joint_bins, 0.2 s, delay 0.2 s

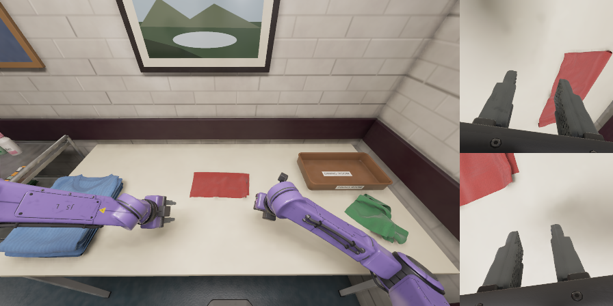R joints 33 41 133 132 -100 -121 -63, 439 -119 129, 40 11 -91, -18 -96 -19, 34. L joints 148 43 7 138 -126 -28 21, 431 220 114, 46 -20 -87, 89 2 46, 45. Torso joints 746. Base. Head 0 43. Camera 132 0 688, 73 0 -68, 0 -100 0

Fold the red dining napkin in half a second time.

140 131 114 128 126 130 161 93 124 84 129 106 187 151 93 232 127 128 128 128 128 128
